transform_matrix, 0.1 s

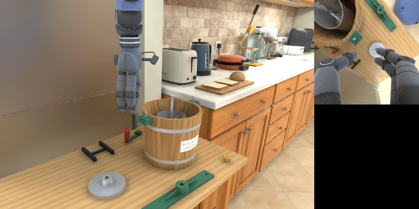R 615 -573 269, -1 -1 -100, -22 98 0, 48, tips 0 -36 176, 15 35 178, -15 34 178. Base. Camera 290 39 513, 34 -88 -34, -93 -37 2
matrix: -0.976 -0.220 -0.011 0.615 -0.219 0.976 -0.007 -0.573 0.012 -0.005 -1.000 0.269; gripper: 0.048; thumb: 0.000 -0.036 0.176; index: 0.015 0.035 0.178; middle: -0.015 0.034 0.178
base: 0.000 0.000 0.000

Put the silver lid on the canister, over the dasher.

matrix: -0.976 -0.219 -0.009 0.635 -0.219 0.976 0.005 -0.536 0.008 0.007 -1.000 0.238
